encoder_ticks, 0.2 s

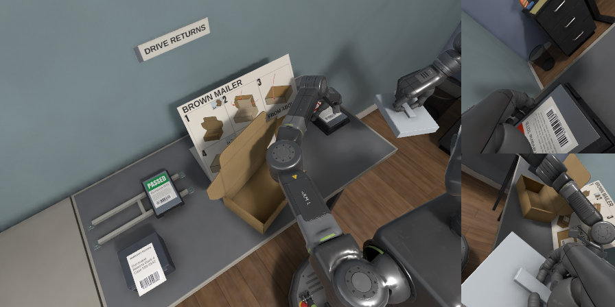R joints 94 70 -54 113 119 -87 -27, 396 -252 1002, 0 -1 -100, 22 97 -1, 7, tips 19 30 108, 19 59 109, 6 45 63, -10 43 56, -22 42 51. L joints 95 -4 -82 48 99 -58 -39, 607 -154 847, 11 -2 -99, -11 99 -3, 96, tips 16 12 123, 21 -100 125, 5 -100 125, -12 -100 122, -28 -93 108. Torso joints 180. Base. Camera 74 426 1644, 54 -17 -82, -41 -91 -8
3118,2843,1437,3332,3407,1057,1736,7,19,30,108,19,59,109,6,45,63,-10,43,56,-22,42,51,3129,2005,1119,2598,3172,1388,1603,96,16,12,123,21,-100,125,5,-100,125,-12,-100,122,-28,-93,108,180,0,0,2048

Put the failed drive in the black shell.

3117,2843,1436,3332,3407,1057,1735,0,20,50,95,24,35,87,6,45,63,-10,43,56,-21,41,51,3132,2006,1100,2598,3188,1400,1600,82,13,-29,124,20,-68,126,5,-81,125,-11,-90,123,-28,-94,108,180,0,0,2048
